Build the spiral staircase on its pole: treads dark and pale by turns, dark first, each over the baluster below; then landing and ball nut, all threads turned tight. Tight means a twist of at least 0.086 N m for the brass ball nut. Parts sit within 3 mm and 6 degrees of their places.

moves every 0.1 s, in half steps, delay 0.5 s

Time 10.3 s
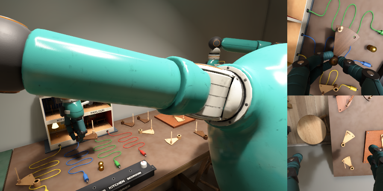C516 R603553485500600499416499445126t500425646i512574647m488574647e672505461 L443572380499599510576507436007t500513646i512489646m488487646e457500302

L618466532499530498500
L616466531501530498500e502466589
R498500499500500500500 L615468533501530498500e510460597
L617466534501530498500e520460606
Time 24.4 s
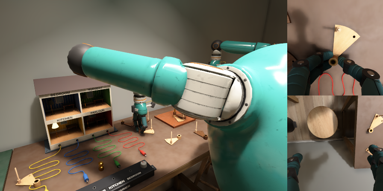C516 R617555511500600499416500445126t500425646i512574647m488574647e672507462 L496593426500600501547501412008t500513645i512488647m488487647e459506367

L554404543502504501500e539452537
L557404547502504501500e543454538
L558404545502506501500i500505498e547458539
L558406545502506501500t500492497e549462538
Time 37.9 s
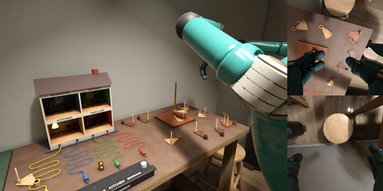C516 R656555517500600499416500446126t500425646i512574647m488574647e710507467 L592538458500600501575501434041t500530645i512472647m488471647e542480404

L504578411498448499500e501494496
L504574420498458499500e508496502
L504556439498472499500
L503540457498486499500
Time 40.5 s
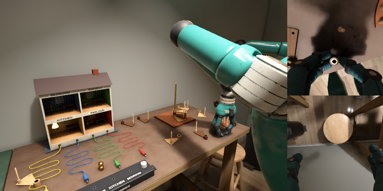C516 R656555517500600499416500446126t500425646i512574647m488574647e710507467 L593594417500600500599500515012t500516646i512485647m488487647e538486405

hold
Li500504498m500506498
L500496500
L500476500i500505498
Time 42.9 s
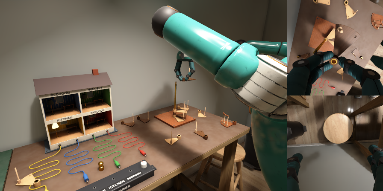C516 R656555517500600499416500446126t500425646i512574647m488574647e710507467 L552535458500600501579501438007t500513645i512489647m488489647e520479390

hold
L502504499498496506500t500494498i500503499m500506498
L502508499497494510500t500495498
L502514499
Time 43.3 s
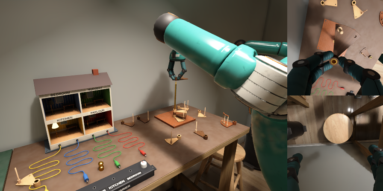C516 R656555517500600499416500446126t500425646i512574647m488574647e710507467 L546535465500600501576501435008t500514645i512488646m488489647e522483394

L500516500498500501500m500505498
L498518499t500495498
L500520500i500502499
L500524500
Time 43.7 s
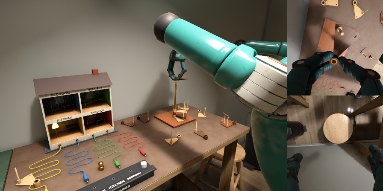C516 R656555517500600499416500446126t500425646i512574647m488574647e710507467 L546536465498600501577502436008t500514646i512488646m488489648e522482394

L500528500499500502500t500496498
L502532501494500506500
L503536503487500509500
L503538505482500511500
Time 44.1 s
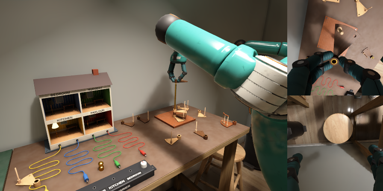C516 R656555517500600499416500446126t500425646i512574647m488574647e710507467 L546539465495600499577503437008t500514646i512488646m488489648e523483395

L503538505481500513500
L503538503481498513500t500494498m500506497
L503538503484498512500i500502500
L503538503484500512500m500507497
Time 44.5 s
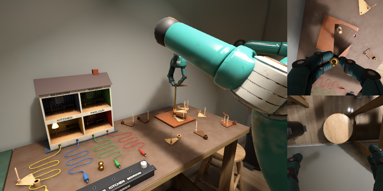C516 R656555517500600499416500446126t500425646i512574647m488574647e710507467 L546545465493600497577504437009t500514645i512488646m488489647e523486396

L503538503484500512500
L501538502489500507500
L501538502
L502530501e503506503
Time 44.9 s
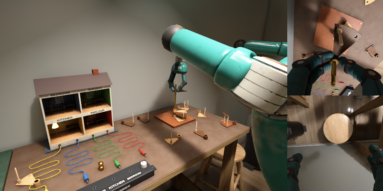C516 R656555517500600499416500446126t500425646i512574647m488574647e710507467 L546553465485597484578502437008t500514645i512489646m488489647e531491404

L502520501e503504503
hold
Lm500507497
L502502501
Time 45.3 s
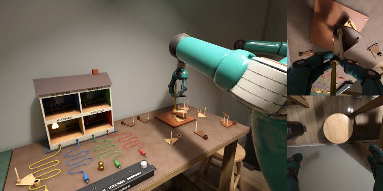C516 R656555517500600499416500446126t500425646i512574647m488574647e710507467 L546561465478594473578501437008t500514645i512489646m488488647e538498410

hold
Lt500493498i500503499m500509497
L502504501t500488495i500507497m500513494
L501508502500502500500t500484493i500510496m500516493
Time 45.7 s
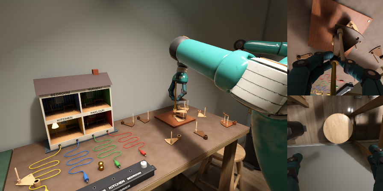C516 R656555517500600499416500446126t500425646i512574647m488574647e710507467 L546566465477594473578501437008t500514645i512489646m488488647e538499410

L501510502
L501508502500502500500
L502506501500506500500
L502504501500510500500
L501502502500510500500
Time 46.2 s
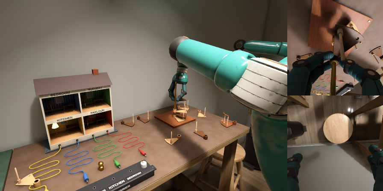C516 R656555517500600499416500446126t500425646i512574647m488574647e710507467 L546566465477594473578501437007t500513645i512489646m488489647e538499410

L501500502500510500500
L502500501500510500500
L502502501500510500500
L501504502
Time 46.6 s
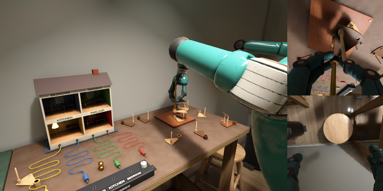C516 R656555517500600499416500446126t500425646i512574647m488574647e710507467 L546568465476594474575501434007t500513645i512490646m488489647e538500410

L501506502500500500500
L501506502
hold
hold
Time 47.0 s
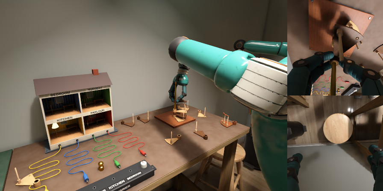C516 R656555517500600499416500446126t500425646i512574647m488574647e710507467 L546568465474593476570501429007t500513645i512490646m488489647e537500410

hold
L501508502500498500500
L499516502500494500500
L499524502501494498500
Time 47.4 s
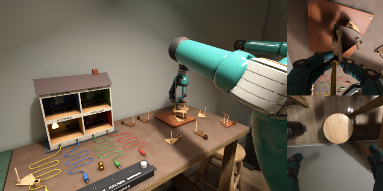C516 R656555517500600499416500446126t500425646i512574647m488574647e710507467 L546569465474593476570501428007t500513645i512490646m488489647e537500410

L499530502500494500500
L499532502500492500500
L499532502500494500500
L499522502500496500500
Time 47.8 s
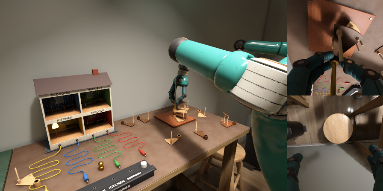C516 R656555517500600499416500446126t500425646i512574647m488574647e710507467 L546570465474593475571501429007t500513645i512490646m488489647e537500410

L499514502
Li500508498m500516493
hold
hold
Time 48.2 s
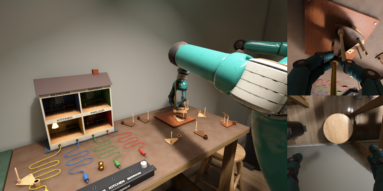C516 R656555517500600499416500446126t500425646i512574647m488574647e710507467 L546576465476594474575500433007t500513645i512490646m488489647e537504411

L500502500t500492497i500504499m500508497
L500500500t500499500i500500499m500500501
Lt500502500i500499500m500499500
L500498500t500503500i500497500m500498500
L500498500t500503499i500496500m500497499
Lt500508500i500491500m500490499
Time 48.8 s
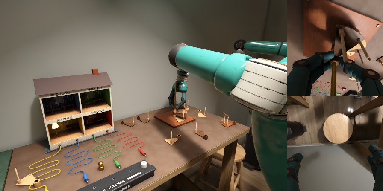C516 R656555517500600499416500446126t500425646i512574647m488574647e710507467 L546578465476594474575501434007t500513645i512490646m488489647e538506412

Li500490501m500489499
Lm500492499
hold
L500496500t500503500i500496500m500497500
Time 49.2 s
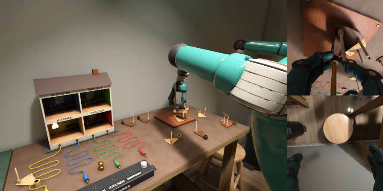C516 R656555517500600499416500446126t500425646i512574647m488574647e710507467 L546578465476594474575501434012t500516646i512488646m488487648e537506412

L506476508t500506500i500493500m500494500
L510450514t500506500
L508420509
L495402494500498500500
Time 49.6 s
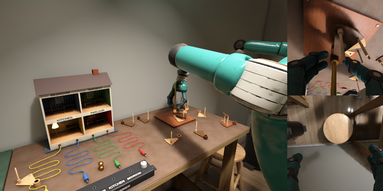C516 R656555517500600499416500446126t500425646i512574647m488574647e710507467 L546578465476594474575501434028t500523646i512479647m488477647e537506412

Re499500502 L463412464502490499500e457434462
L433436432502480499500e417436437
L417450416503468497500e404446423
L415456414503460497500
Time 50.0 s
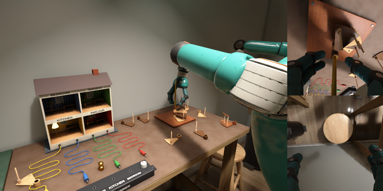C516 R656555517500600499416500446126t500425646i512574647m488574647e710507467 L547570467476593474575500434039t500529646i512472647m488472647e540504412

L417454414505454497500
L417454414506452495500
L417454416507448496500
L415454414507444498500e444476395
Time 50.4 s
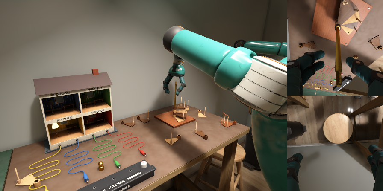C516 R656555517500600499416500446126t500425646i512574647m488574647e710507467 L538553457480594473582501442042t500530646i512471647m488471647e531491404

L415454414508442500500e455478394
L419454415508440500500e461488394
L417454414508438502500e467498396
L415456414510438503500e474502398
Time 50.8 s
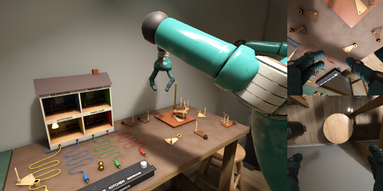C516 R656555517500600499416500446126t500425646i512574647m488574647e710507467 L520543439492596473596500473042t500530646i512471647m488471647e512483384

L413466415509438505500e481508404
L409478416507436504500e483518411
L406504425506438506500e485524424
L401532432506438508500e488530436
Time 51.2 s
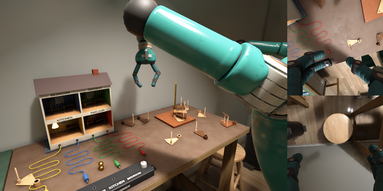C516 R656555517500600499416500446126t500425646i512574647m488574647e710507467 L502533420504598479598500518042t500530646i512471647m488471647e501479360

L400552443506440508500e490532449
L404564450506442508500
L408570453503446509500
L408570453502450509500
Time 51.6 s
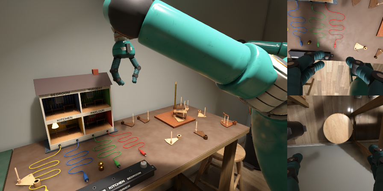C516 R656555517500600499416500446126t500425646i512574647m488574647e710507467 L483527402509599490579499562042t500530646i512471647m488471647e496481339

L411570448502452509500
L416570441502456509500
L420570434502462509500
L424568427500468506500
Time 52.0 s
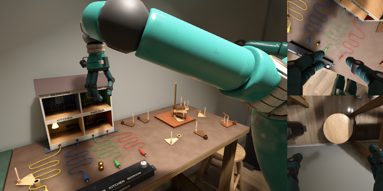C516 R656555517500600499416500446126t500425646i512574647m488574647e710507467 L461539389507600498543499590042t500530646i512471647m488471647e494488327

L428566422501482504500
L430566420501494502500
L434562421
L440556430
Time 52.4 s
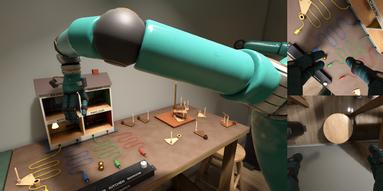C516 R656555517500600499416500446126t500425646i512574647m488574647e710507467 L442554377502600500510500600042t500530646i512471647m488471647e492494323

L452544444
L467530463
L484516483
hold
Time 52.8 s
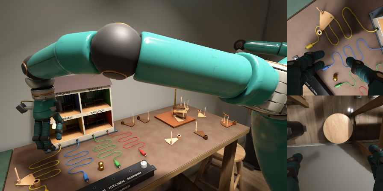C516 R656555517500600499416500446126t500425646i512574647m488574647e710507467 L426569360500600501498499600042t500530646i512471647m488471647e491500323

hold
L500498500
L500504500t500495500i500504500m500504500
L500526500i500505500m500505500
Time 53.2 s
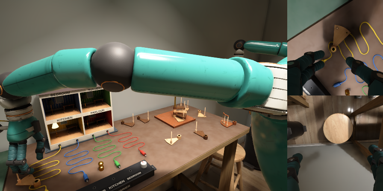C516 R656555517500600499416500446126t500425646i512574647m488574647e710507467 L417578350500600501498499600042t500530646i512471647m488471647e488507328

L502548501t500495500i500505500m500505500
L502554499t500495500i500505500m500505500
L502548501t500495500i500505500m500505500
L500538500t500495500i500505500m500505500
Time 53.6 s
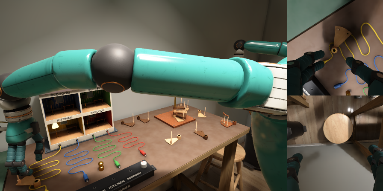C516 R656555517500600499416500446126t500425646i512574647m488574647e710507467 L416578349499600501498499600042t500530646i512471647m488471647e488507329

L500528500t500495500i500505500m500505500
L500518500t500495500i500505500m500505500
L500510500t500495500i500505500m500505500
Lt500495500i500505500m500505500
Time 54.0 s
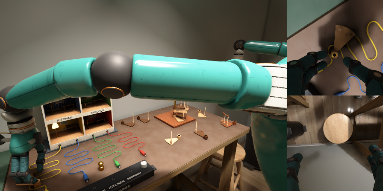C516 R656555517500600499416500446126t500425646i512574647m488574647e710507467 L417587349499600501498499600029t500524646i512477647m488477647e487511329

L500502500t500495500i500505500m500505500
Lt500495500i500505500m500505500
Lt500499500i500506500m500501500
Lt500497498i500502499m500502499
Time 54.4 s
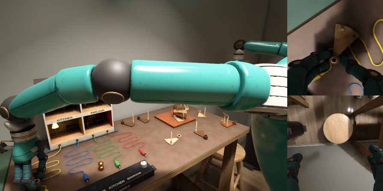C516 R656555517500600499416500446126t500425646i512574647m488574647e710507467 L417593350499600501498499600018t500518646i512483647m488483647e487514330

Lt500493497i500504498m500505498
Lt500491496i500504497m500506497
Lt500494497i500504498m500505498
Lt500494497
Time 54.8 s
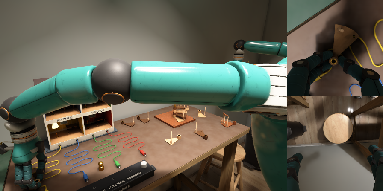C516 R656555517500600499416500446126t500425646i512574647m488574647e710507467 L417593349499600501498499600009t500514646i512487647m488487647e487514330

Lt500494498i500505498
L500496500m500506498
L500476500t500493498
L501448502
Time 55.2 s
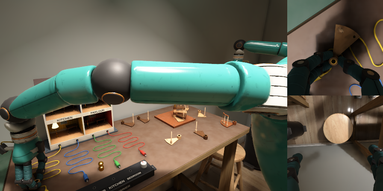C516 R656555517500600499416500446126t500425646i512574647m488574647e710507467 L417593350499600501498499600008t500513645i512488646m488487646e487514330

L512420510500506500500e510448482
L521398519500514500500e516440469
L528388525498518499500e516448469
L530386526498522499500t500492497i500506498m500507498
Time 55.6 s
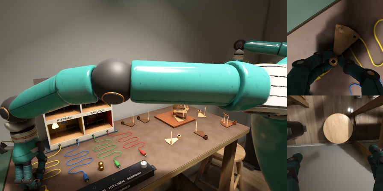C516 R656555517500600499416500446126t500425646i512574647m488574647e710507467 L417592349499600501498499600008t500513645i512488646m488487646e487514330

L529386528500524500500
L529386528500526500500
L532388531498528499500
L540392535499528498500
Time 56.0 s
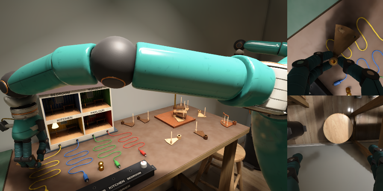C516 R656555517500600499416500446126t500425646i512574647m488574647e710507467 L420574352499600501505499600008t500512645i512488646m488487646e489504326

L553408547499530498500
L567428560498532499500
L579456572500534500500
L587478579500534500500e506484500
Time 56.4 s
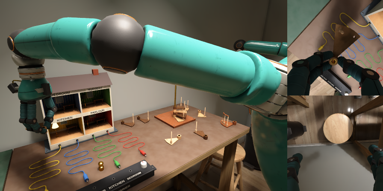C516 R656555517500600499416500446126t500425646i512574647m488574647e710507467 L427548358498600501523500597008t500512645i512488646m488487647e492497320

L589494579498534499500
L590498582501536498500
L590502582501536498500
L590502582501536498500
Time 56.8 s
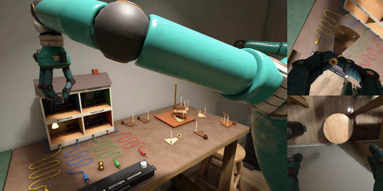C516 R656555517500600499416500446126t500425646i512574647m488574647e710507467 L439530369498600500545501589008t500512645i512488646m488487647e493492321

L590502582500536500500
L590500582500536500500e506474548
L591500580501536498500e508472555
L591498580501536498500e509476561
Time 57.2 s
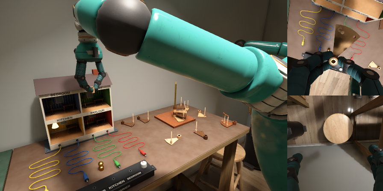C516 R656555517500600499416500446126t500425646i512574647m488574647e710507467 L459528387498600500568501574008t500512645i512488646m488487647e494489322

L588500581500534500500e511480568
L588502581500534500500e517478574
L590502582500534500500e521480575
L590498582500532500500e526482579
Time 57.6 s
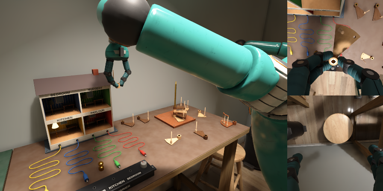C516 R656555517500600499416500446126t500425646i512574647m488574647e710507467 L479529405497600500585503553008t500512645i512488646m488487647e494485331

L590500582500530500500e531484583
L589502579500528500500e536488582
L588500581502526499500e541492584
L590504582502526499500e547498585
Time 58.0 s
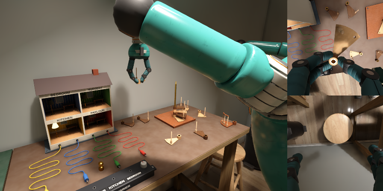C516 R656556517500600499416500446126t500425646i512574647m488574647e710507467 L498529422497600500596503529008t500512645i512488646m488487647e497480346

L589510579500524500500m500508497e554502585
L586516576500520500500e557508582
L574522566502516501500e552512570
L560524556502512501500
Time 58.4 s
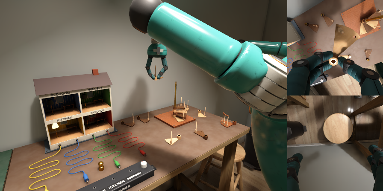C516 R656555517500600499416500446126t500425646i512574647m488574647e710507467 L518529440496600500600504506008t500512645i512488646m488487647e504476365

L542516540
L528512525
L513506512
hold
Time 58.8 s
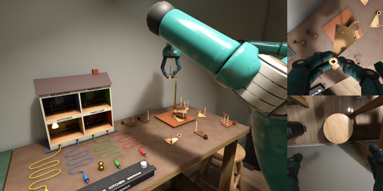C516 R656556517500600499416500446126t500425646i512574647m488574647e710507467 L537531457497600500599503490007t500512645i512488646m488487647e516477383

L500500500
hold
hold
L500506500497500497500t500493497i500504499m500507497
